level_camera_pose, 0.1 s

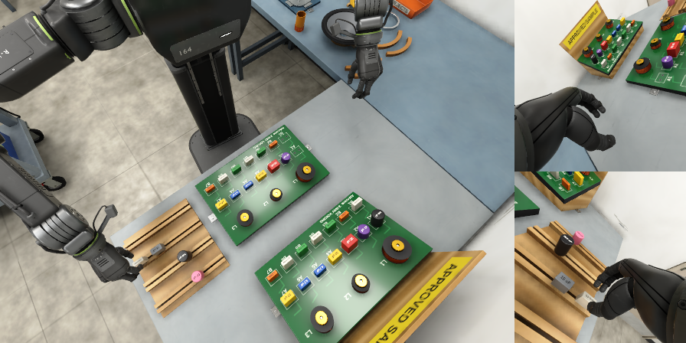R -338 647 -9, 0 100 0, 61 0 -80, 25, tips 13 21 105, 20 58 106, 5 58 105, -9 34 56, -18 32 50. L 271 549 465, 0 100 0, -25 0 97, 39, tips 12 -14 105, 20 -65 106, 5 -65 105, -8 -33 56, -18 -32 50. Base. Camera 702, -2 94 35, 100 2 0
R415662248500600500561500420025t500500500i500500500m500500500r500500500l500500500 L568637366500600500475500597039t500500500i500500500m500500500r500500500l500500500 B500500500

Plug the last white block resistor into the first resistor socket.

R415664248500600500561500420025t500499500l501500500 L568637366499600500475500597039m500499500
